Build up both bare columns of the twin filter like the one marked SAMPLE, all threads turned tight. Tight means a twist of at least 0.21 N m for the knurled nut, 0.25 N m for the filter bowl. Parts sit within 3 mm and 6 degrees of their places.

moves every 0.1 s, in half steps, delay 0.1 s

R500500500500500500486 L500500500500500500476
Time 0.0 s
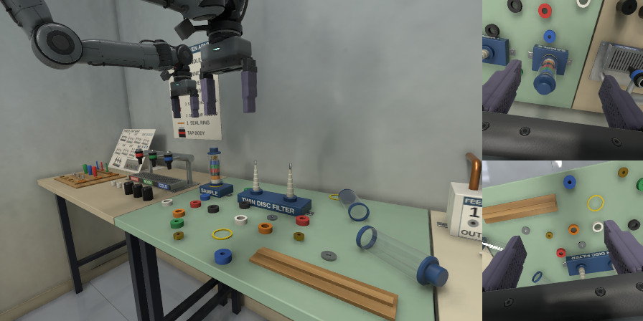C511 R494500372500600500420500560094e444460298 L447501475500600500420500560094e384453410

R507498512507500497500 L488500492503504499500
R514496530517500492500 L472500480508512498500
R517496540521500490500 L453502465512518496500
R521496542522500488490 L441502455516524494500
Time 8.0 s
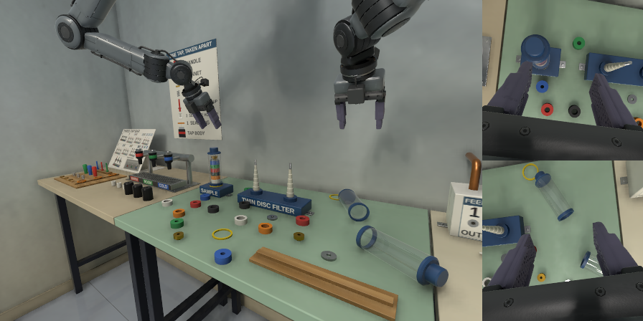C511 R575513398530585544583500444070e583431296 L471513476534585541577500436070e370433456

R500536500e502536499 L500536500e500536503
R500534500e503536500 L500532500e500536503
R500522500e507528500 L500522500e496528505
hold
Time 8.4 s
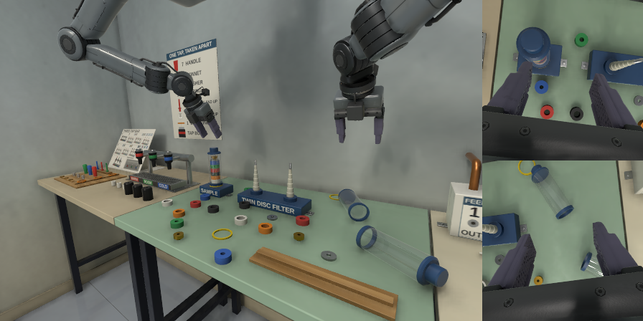C511 R575521398530585544583500444070e584438296 L471521475534585541577500436070e370440456

hold
R500502500
hold
hold
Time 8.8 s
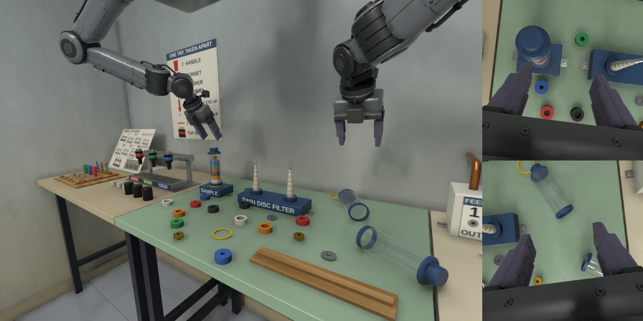C511 R575521398530585544583500444070e584439296 L471521475534585541577500436070e370440456

R505512516500496500500 L502512483
R508526534500490500500 L506526465
R512540553498486501500 L511542444500498500500
R514550569498482501500 L513552430
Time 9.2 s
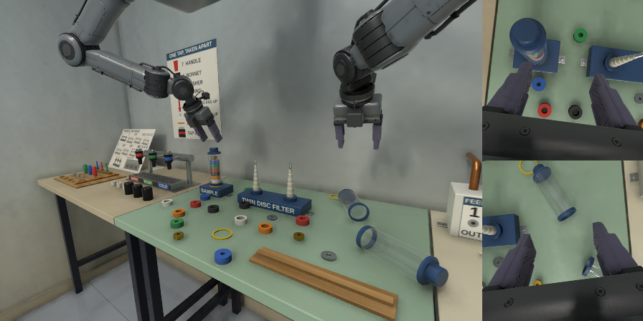C511 R576526403527585545586500449070e583445300 L472525470534585541577500436070e372448448

R516558578498480501500 L516558421
R515562581498478501500 L515562416500498500500
R517562582498478501500 L515564414
R518562581498478501500 L517562415500498500500
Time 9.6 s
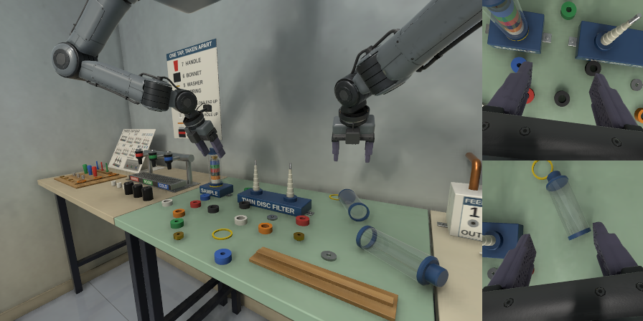C511 R580539421520586548593499463070e581459314 L475539452533585541578500437070e379460431

R517562582498478501500e488550581 L517562415
R518560584500478500500 L517562415500498500500
R517560582500478500500 L517562415
R518560581498478501500 L517562415500498500500
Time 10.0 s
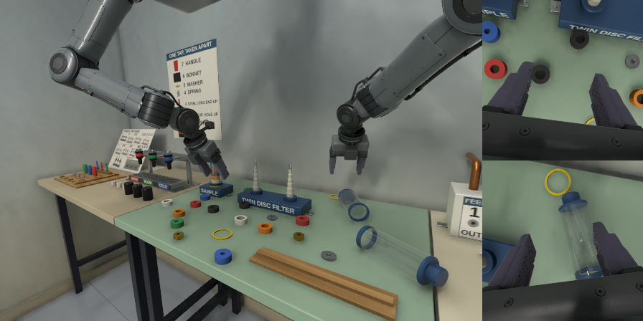C511 R584553440511586550598500479070e579468334 L479553433533585542579500438070e389467417

R518562581498478501500 L517562415
R518562581498478501500 L517562415
R516556575497480500500 L514558422498498501500
R516550568499482498500 L513552430
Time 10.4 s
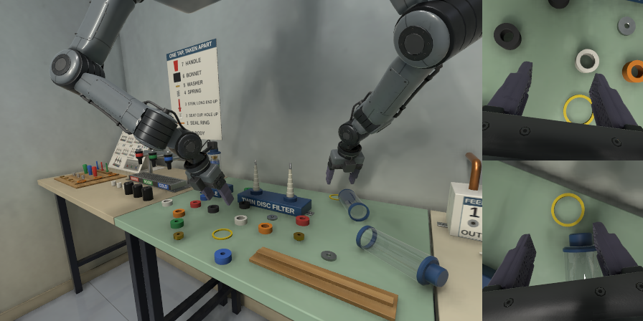C511 R588567458502587550600500496070e578471359 L483567414532585542579500439070e400472404

R511540549500488500500 L511538447
R507526530498492501500 L506526465
R505514514 L503514480
hold
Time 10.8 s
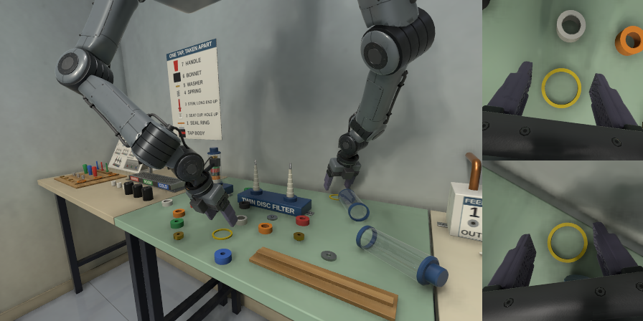C511 R590574468497587549600501505070e576469375 L485574404532585542580500440070e407473399

R500502497499500498500
hold
hold
hold
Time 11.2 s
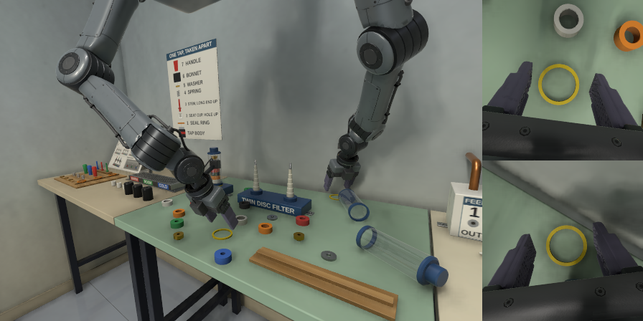C511 R590575468497587549600500506070e576469375 L485575404532585542580500440070e407473399

R502502499500506500500 L500516503500498500500
R503504500500514500500 L501532504
R501506502500520500500 L502532503
R500506500500524500500 L501524502500500500460
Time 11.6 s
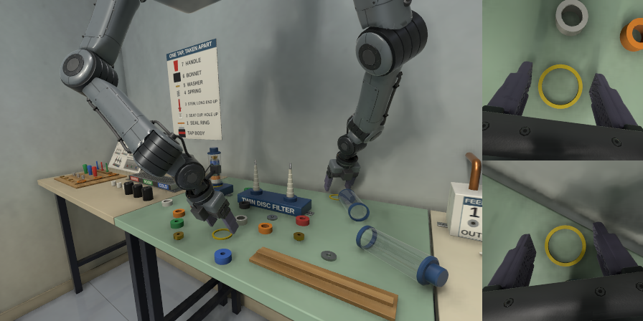C511 R590575468502587549600500496070e574470374 L485580404532585542580500440070e411474399

R500508500500528500500 L497514500500500500460
R503510500500532500500e469516496 L499506498500500500460
R503512500500532500500
R503512498500532500500
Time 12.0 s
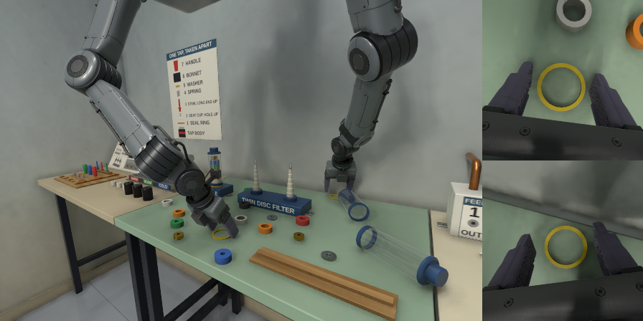C511 R590578468513587547596501473070e568473374 L485582404532585543580500440057e412474399

R504512499502530499500 L501502502500500500460
R500514500502524499500 L501502502500500500490
R502514499499516498500 L501502502500500500490
R503512500499508498500 L501502502500500500490
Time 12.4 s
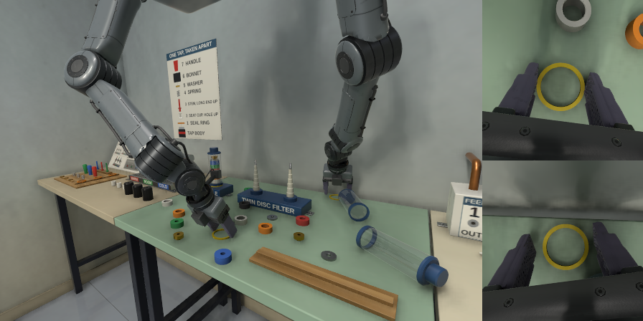C511 R591581468522587544590500456070e564474376 L485582404532585543580500440057e412475399

R501508502
hold
R500500500
R500500500500500500460
R500500500500500500460
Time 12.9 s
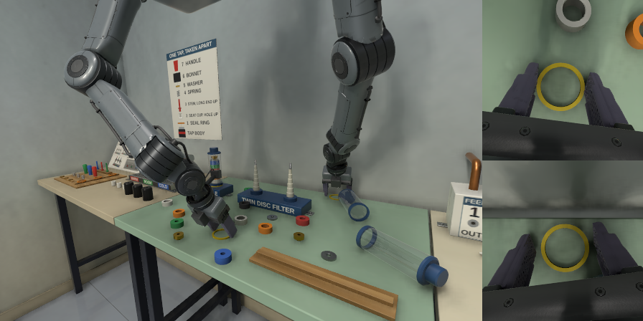C511 R591582468522587544589500455070e563474378 L485582404532585543580500440057e412475399

R501500502500500500460
R502502499500500500460
R500502500500500500490
R500502500500500500490
R500502500500500500490
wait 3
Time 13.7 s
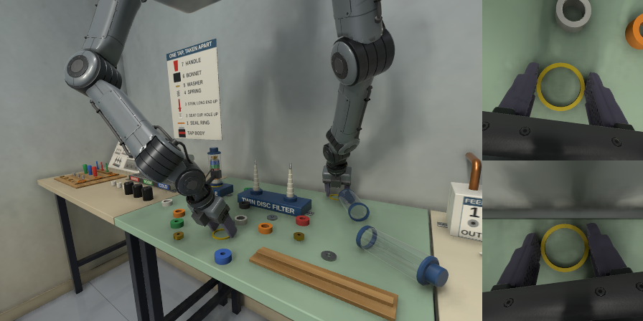C511 R591582468523587544589500455057e563474378 L485582404532585543580500440057e412475399

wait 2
R500482500 L501482504500502500500
R499460498 L507462512500506500500
R494438495 L517450532500514500500
R485424494 L527444557500524500500
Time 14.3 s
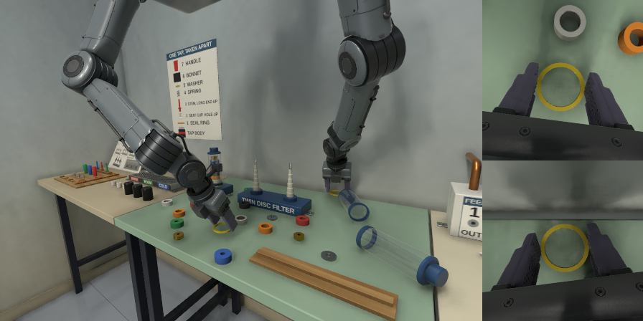C511 R591573468523587544589499455057e566475369 L487574408534585541577500436057e406474403

R469418488501496502500e510506430 L537440572500530500500
R454418482501494502500e502506429 L540440577502532499500e466500598
R440430470500494500500e498504434 L539440576500532497500e477500622
R428440467500494500500e496502441 L537440577500532500500e482492626
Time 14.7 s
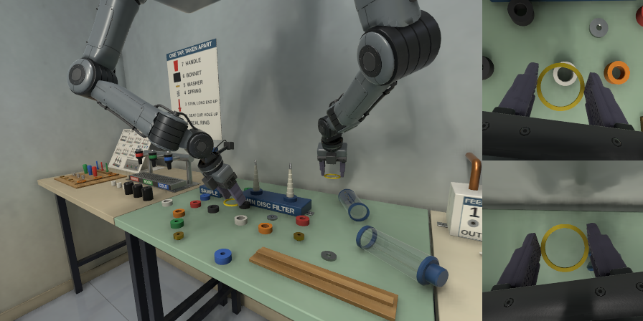C511 R581556463521587545591500458057e567476354 L496561424543585532560500420057e398474425

R420448467500492500500e495500446 L536442578500532500500
R421452464500492500500 L536442575499532498500
R420452463500492500500 L538440574499532498500
R418452464498492501500 L539440576500534500500
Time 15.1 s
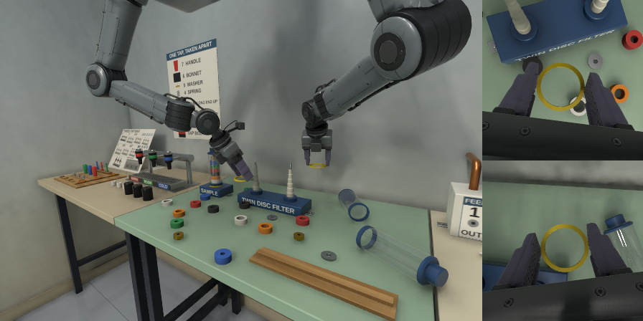C511 R563544455518587546593500464057e567476342 L504547441549585520538500407057e395469447

R420452463498492501500 L539440576498534501500
R421454464500492500500e508494477 L537442577497532500500
R428468467500492500500 L534456572499530498500
R437486472500494500500 L529474563498528501500
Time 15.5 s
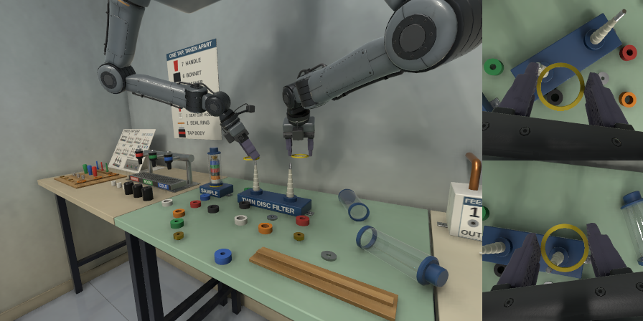C511 R546534447515587547595500469057e569474337 L512535458553584508514501401057e397463462

R462510483 L519502538498518501500
R485526494 L508524517
R495520496 L501522502
R499506498
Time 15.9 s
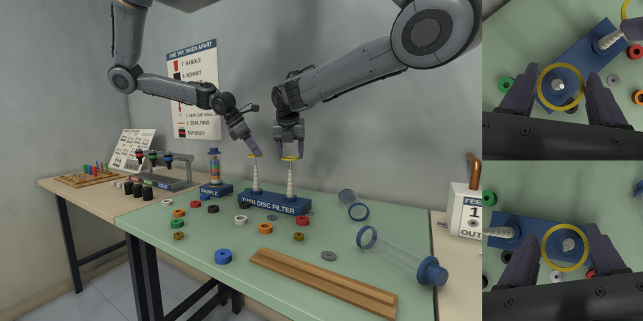C511 R540538445515587547596500470057e571474339 L514537463553585503506500400057e400463466

R501500502
hold
R500504500 L499504498
R500514497498498501500 L499514498499500498500
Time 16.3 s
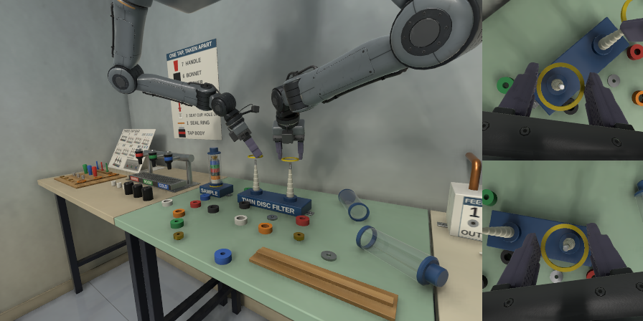C511 R541538445515587547596500470057e571474339 L514538463553585503506500400057e400463466

R500530497 L500528497499500496500e499508486
R499550498501500502500 L500548497e504514479
R499566498 L499566498
R500574500e478510511 L500576500
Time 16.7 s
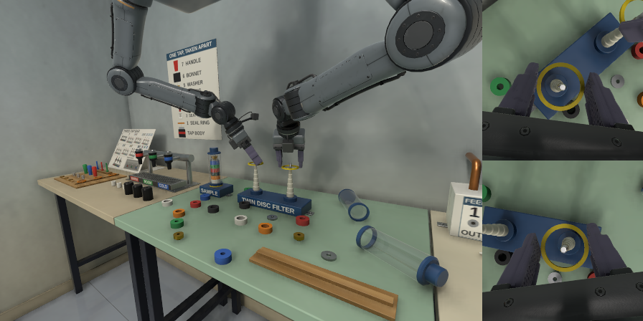C511 R540549444514587547596501471057e568475339 L514548463555584503506499400057e402466462

R501576502e475512514 L500578500
R500576500e478512517 L498576501
R502570499 L500572500
R500556500 L500556500
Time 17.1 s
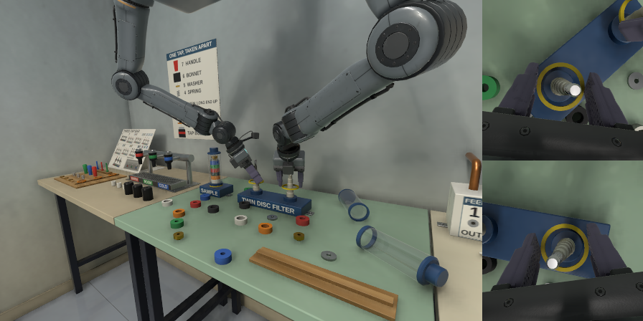C511 R541565444514587547596501471057e563478343 L514565463555584503506499400057e408471459

R500540500500500500513 L499540498500500500513
R500530500 L498530501
R500522497 L498522501
R500512500 L500510500
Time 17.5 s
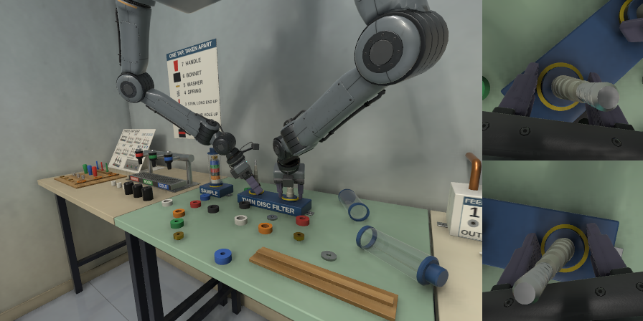C511 R541573444514587547596501471057e561479346 L514573463555584503506499400069e412473457

hold
R503498500 L503502500
L502500499
hold
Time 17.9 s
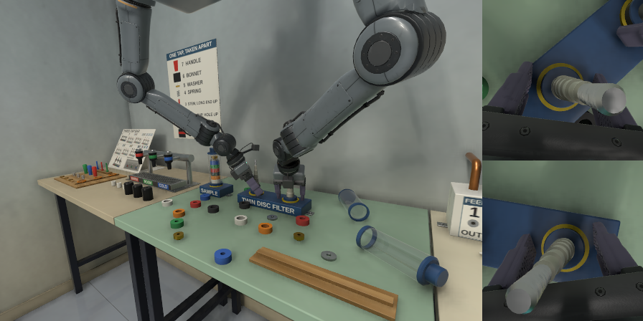C511 R541573444514587547596501471070e561479346 L514573463555584503506500400070e412473457

hold
hold
R494492482 L483492500
R484484465500498500482 L463484498
R459484456500492500500 L441476494
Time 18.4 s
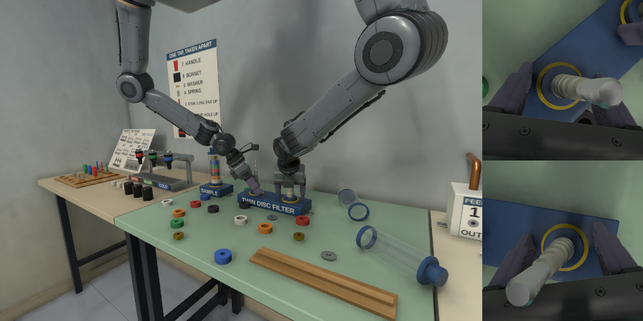C511 R540571442514587547596501471070e562478343 L512571463555584503506500400070e407471458

R440488453502488499500 L428468497
R418496457504482499500 L416462498
R405502463504478499500 L411460494
R402504466502476499500e471508494 L409460495
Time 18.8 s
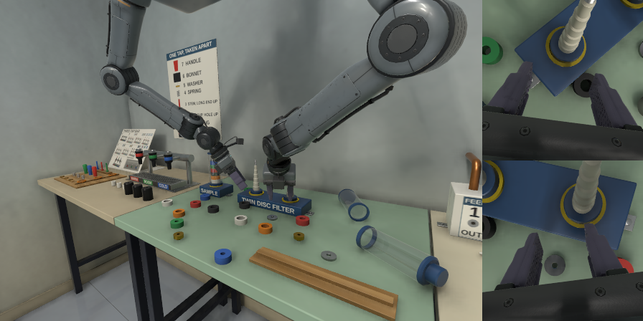C511 R525569432508586550598501482052e561478339 L495564462555584503506500400070e391461460

R402504466502478499500 L408460497
R410504467504480499500 L406468498500498500500
R421504471503480500500 L404478499500494500482
R442504479502484499500 L403488500500490500500
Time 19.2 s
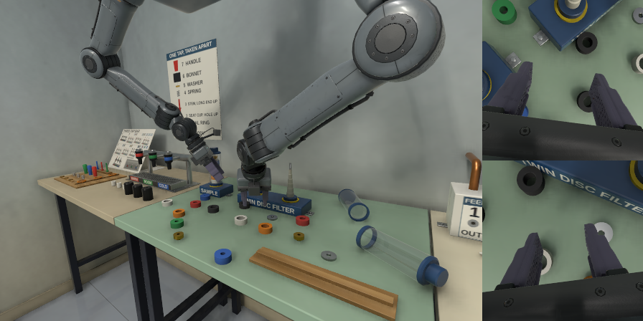C511 R504570424500585553600500499052e554479338 L474556461554584504507500400070e377445463

R460502487502490499500 L402500503500488500500
R481502492 L402516506500486500500
L405528506500482500500
L409538508498478501500
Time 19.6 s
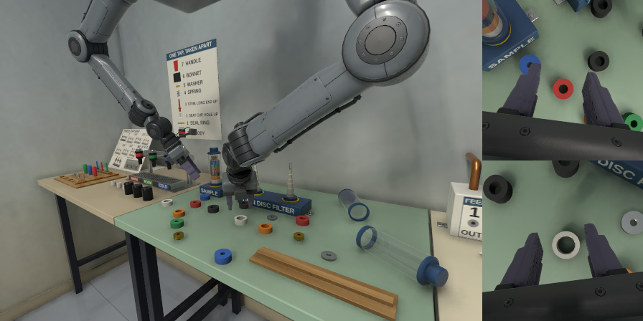C511 R497571422497585553600500505052e552480338 L452557462554584509517499402052e370436462

L413544510500478503500
L422546509501480502500
L430542507501480502500
L448532507501484502500
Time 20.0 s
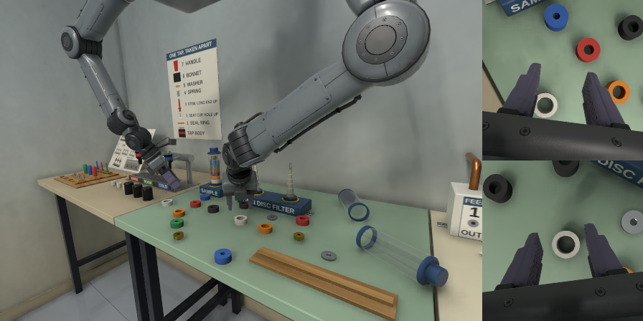C511 R497571422497585553600500505052e552480338 L433567464551584517533499406052e369438457

L468522507501490502500
L484512502
hold
L498500501
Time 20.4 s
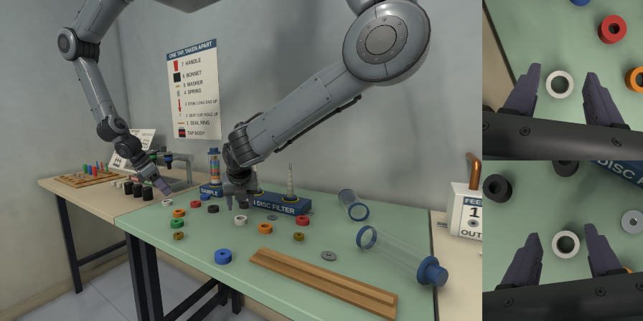C511 R497571422497585553600500505052e552480338 L427571465549585521539500408052e369440455

hold
R498502501 L500502500
R498512501 L500512500
R500526500 L502526499
R500536500 L504536499
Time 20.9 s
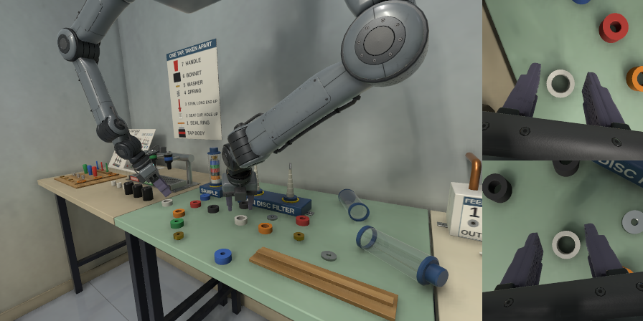C511 R496573422497585553600500506052e551480339 L426573465549585521539500408052e370442454

R500538500500500500460 L502540499500500500460
R500532500498500501460 L500532500500500500460
R500522500498500501460 L500520500500500500460
R502512499500500500500 L501510502
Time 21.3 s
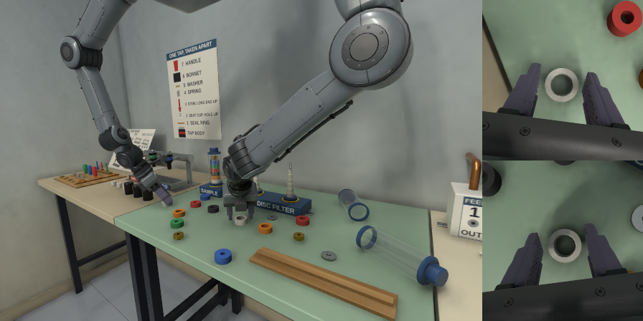C511 R497580422497585553600500505049e548481342 L427580465549585521539500408052e373448451

R500504500500500500460 L502504499500500500460
R500502500500500500490 L500502500500500500490
R500502500500500500490 L500502500500500500490
R500502500500500500490 L500502500500500500490
hold
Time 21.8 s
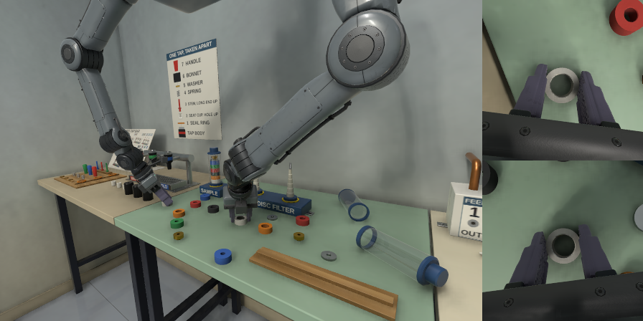C511 R497581422497585553600500505039e548481342 L427581465549585521539500408038e373449451

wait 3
R500482500 L517490500
R503460500 L539478498500502500500
R515438506 L563464501500504500500
R529422516 L579454499500504500500
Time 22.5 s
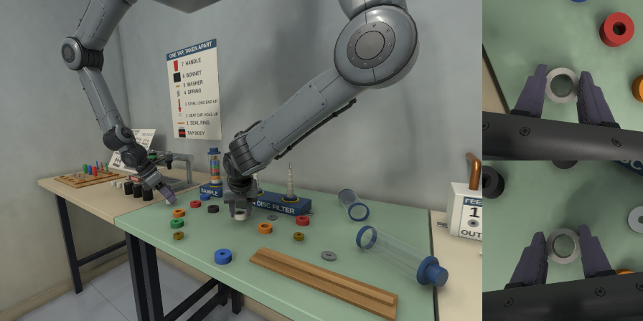C511 R498573422497585553600500505039e553480339 L435576465549585520538500407038e373447453

R548422524e550484480 L589448499500504500500
R561430532 L592446499500506500500
R569432536 L592446499500506500500e506500511
R573434538 L594446499499506498500
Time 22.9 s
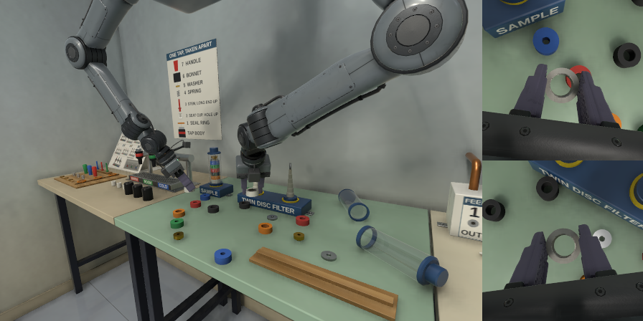C511 R510556429497585553600500505039e565476336 L455564464550585518534500406038e374445457

R575436537 L595446497499506498500
R573436538 L594444499500506500500
R572436539 L594444499
R572438536 L594446499500504500500
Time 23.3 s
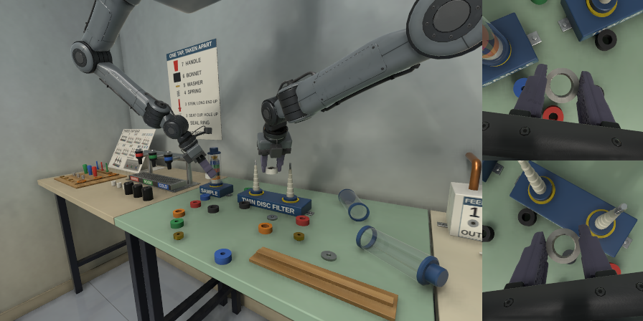C511 R527542437497585553600500505039e576471335 L476552464551585516530500405038e378449460

R568450534 L593446498500506500500
R560470530 L593446498499506498500
R536500518e504498502 L592446499499506498500
R513522508 L592448499500506500500
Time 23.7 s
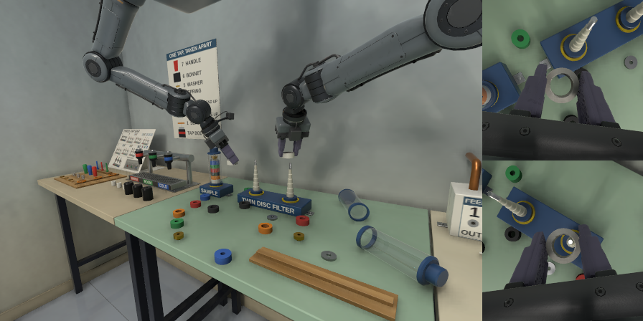C511 R539535443497585553600500505039e580468335 L497540464552584514526500403038e386456462

R501520502 L586458498498506501500
L579474499
L550504500500502500500
L519526498
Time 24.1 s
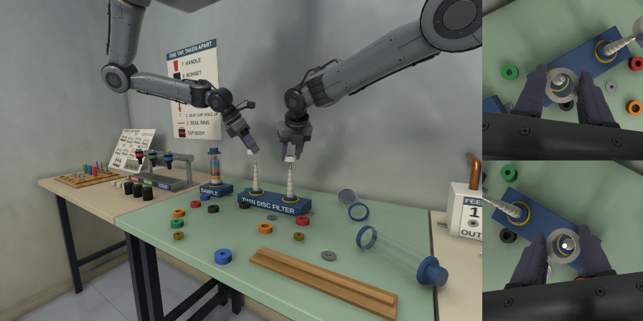C511 R540537444497585553600500505039e579469336 L514535463552585512523500403038e398464463

L502520499
hold
L498502501
hold
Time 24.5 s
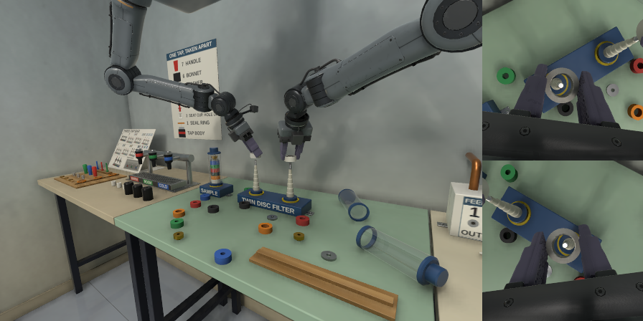C511 R540537444497585553600500505039e579469336 L514537463552585512523500403038e399465462

hold
hold
R500518500 L499518498
R500538500498500501500 L499538498e505510486
R499560498 L500560497e511516482
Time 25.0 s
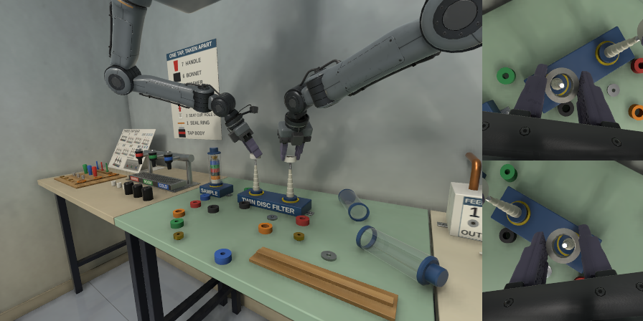C511 R540540444497585553600500505039e579469337 L514540463552585512523500403038e400466461

R499576498 L502576499e518518481
R500582500 L500582500e524520482
R500580500 L498580501e525520484
R500566500 L498566501
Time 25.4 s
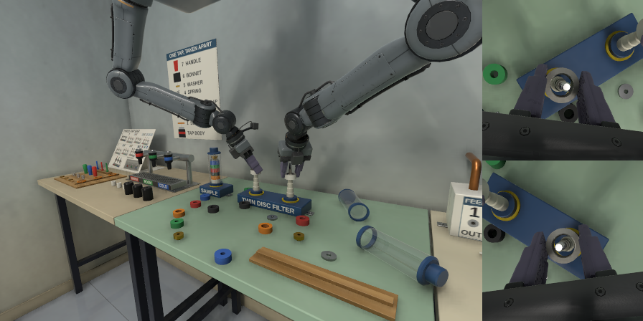C511 R540557444497585552600501505039e574473340 L514557463552585512523499403038e405470457

R500550500500500500513 L499550498500500500514
R500536500 L500536500
R500526500 L500526500
R500514500 L499514498
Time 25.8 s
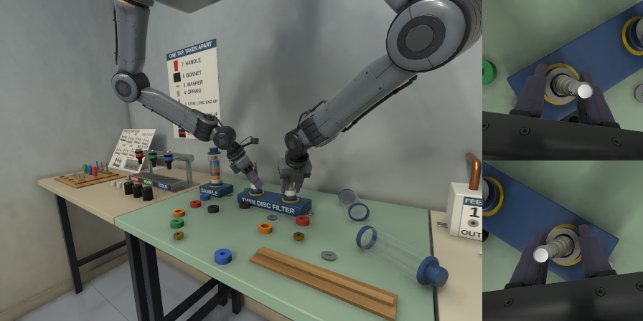C511 R540568444497585552600501505048e571474343 L514568463552585512523500403038e409473455

hold
hold
hold
hold
R498494484 L486492498
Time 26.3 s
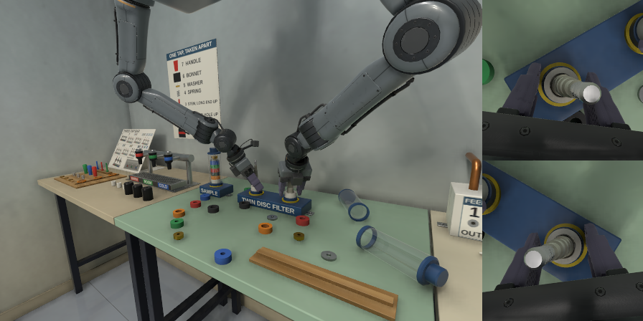C511 R540569444497585552600501505052e571475344 L514569463552585512523500403052e409473455

R495488466 L468484494
R480494450 L446480485
R463500440 L433480480
R450506433e482498456 L420486473
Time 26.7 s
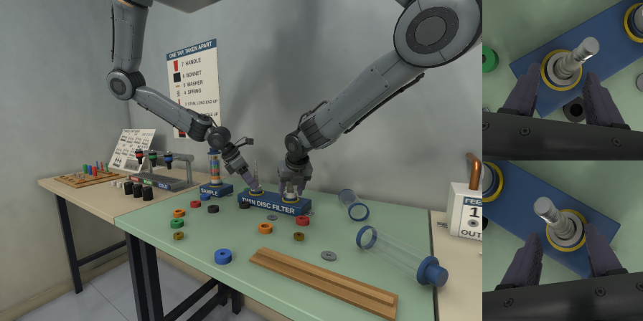C511 R537567435496585552600501505052e572473336 L505565461552585512523500403052e399468456

R445508429502500499500 L416494465
R441510427 L417508459
R445510429 L423520457
R449508435 L432524459
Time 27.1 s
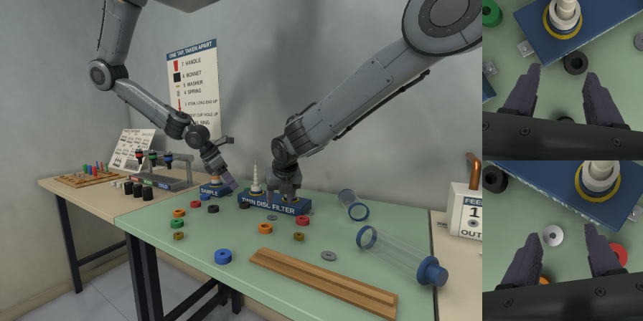C511 R524569419497585553600500506052e567473327 L486565453552585512523499403052e387461454

R457506445 L442526463
R467504460 L460520473e483496478
R478504474 L474514482
R490502487 L487506492
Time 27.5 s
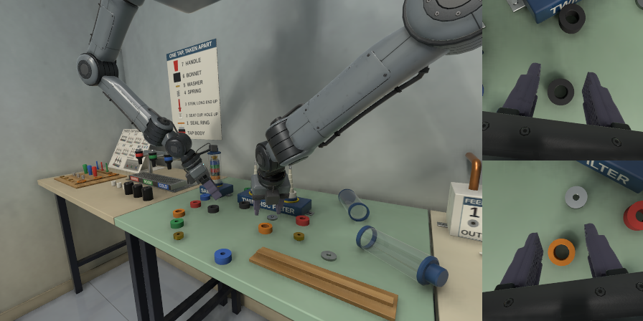C511 R515570408497585553600500505052e563473323 L475570446552585512523499403052e383460450

L496502498
L501500502
hold
R500502500 L500502500
